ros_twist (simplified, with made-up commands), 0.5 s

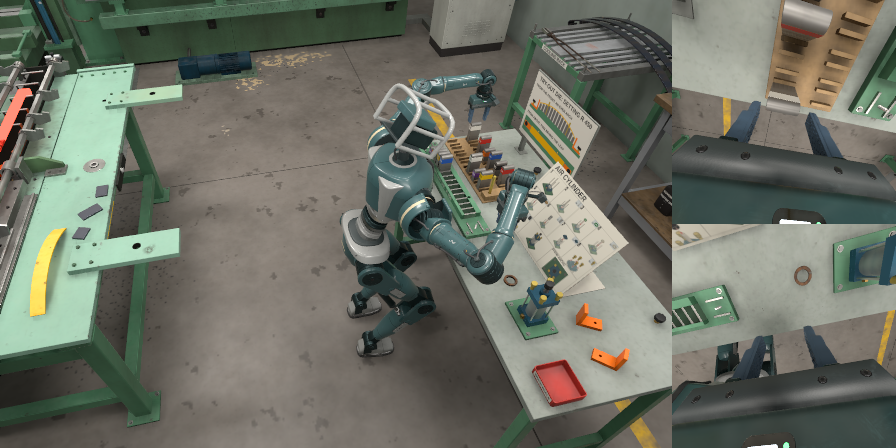R 290 -321 1091, -1 0 -100, 0 -100 0, 54. L 558 423 990, -1 0 -100, -100 0 1, 64. Base. Camera -487 -1217 2229, 14 67 -73, 98 -22 -1

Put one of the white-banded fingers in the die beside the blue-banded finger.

right_twist: {linear: {x: 0.000, y: 0.000, z: 0.000}, angular: {x: 0.00, y: 0.00, z: 0.00}}
right_gripper: {position: 0.054}
left_twist: {linear: {x: 0.002, y: -0.001, z: -0.063}, angular: {x: 0.02, y: 0.00, z: -0.02}}
left_gripper: {position: 0.064}
cmd_vel: {linear: {x: 0.000, y: 0.000}, angular: {z: 0.000}}
